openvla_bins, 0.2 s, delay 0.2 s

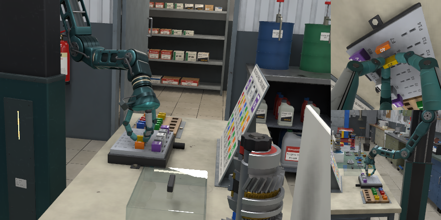R -66 84 1298, 0 97 25, -38 -23 89, 18, tips 0 -10 152, 25 14 152, -10 6 152. Base. Camera 480, 5 -97 -25

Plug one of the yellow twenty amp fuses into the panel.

128 131 129 128 129 125 4 128 129 127 126 126 127 130 126 126 128 128 128
